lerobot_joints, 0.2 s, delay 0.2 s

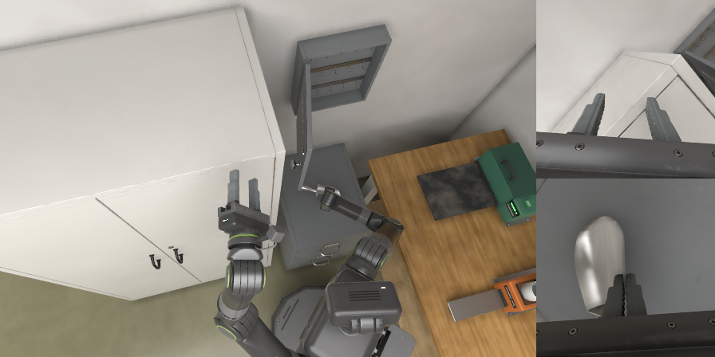R joints -15 38 95 18 -75 -12, 312 -533 54, 8 -32 -94, -26 91 -33, 3. L joints 133 14 50 -124 84 -40, 460 -88 1125, 54 -83 -8, -57 -30 -76, 50. Torso joints 801. Camera 267 154 1938, 17 -31 -93, -86 -51 1
{"right_j1.pos": -15.3, "right_j2.pos": 38.0, "right_j3.pos": 95.2, "right_j4.pos": 18.4, "right_j5.pos": -74.7, "right_j6.pos": -11.9, "right_grip.pos": 3, "left_j1.pos": 132.6, "left_j2.pos": 13.9, "left_j3.pos": 50.4, "left_j4.pos": -123.9, "left_j5.pos": 84.1, "left_j6.pos": -39.7, "left_grip.pos": 46, "t1.pos": 801.2}

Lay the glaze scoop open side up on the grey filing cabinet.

{"right_j1.pos": -14.5, "right_j2.pos": 35.4, "right_j3.pos": 91.0, "right_j4.pos": 16.0, "right_j5.pos": -71.4, "right_j6.pos": -13.0, "right_grip.pos": 0, "left_j1.pos": 132.5, "left_j2.pos": 13.9, "left_j3.pos": 50.7, "left_j4.pos": -123.9, "left_j5.pos": 84.2, "left_j6.pos": -39.5, "left_grip.pos": 46, "t1.pos": 801.2}
